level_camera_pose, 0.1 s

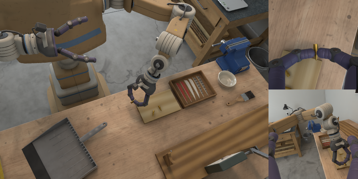R -99 488 431, 96 7 27, 25 20 -95, 126, tips 0 -74 146, 0 74 147. L 80 775 345, -35 88 -32, -65 2 76, 3, tips 0 14 131, 0 -5 131. Camera 868, 9 88 46, 99 -11 0
R475622358596507527525520405126t500500500i500500500 L520694336465588468435502576003t500500500i500500500

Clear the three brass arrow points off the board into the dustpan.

R475622358596507527526520405126 L509693329462587470440501580000t500496498i500504498
